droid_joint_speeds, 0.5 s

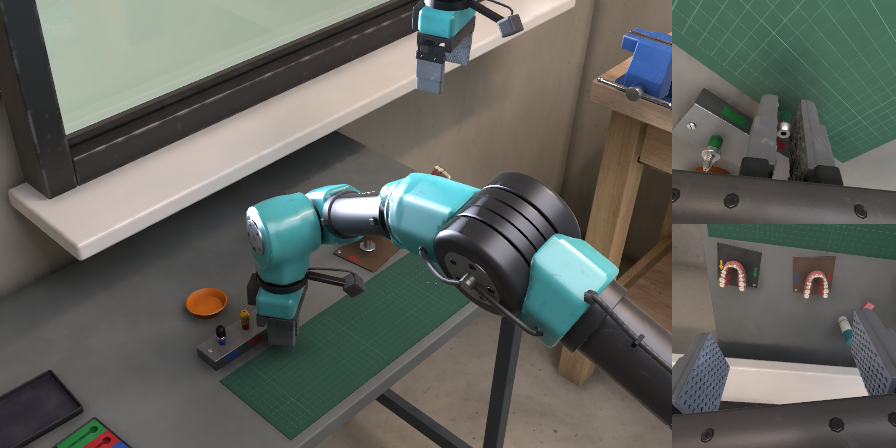R joints -7 32 75 -20 76 13, 677 -306 334, 0 0 -100, 0 100 0, 94. L joints -19 68 64 -24 56 50, 777 15 33, 3 0 -100, -29 96 -1, 13. Camera 281 785 905, 38 -71 -60, -89 -46 -1

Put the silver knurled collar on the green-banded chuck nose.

[0.00, 0.00, 0.00, 0.00, 0.00, 0.00, 0.00, -0.07, 0.22, -0.70, 0.11, 0.47, -0.15, 0.91]
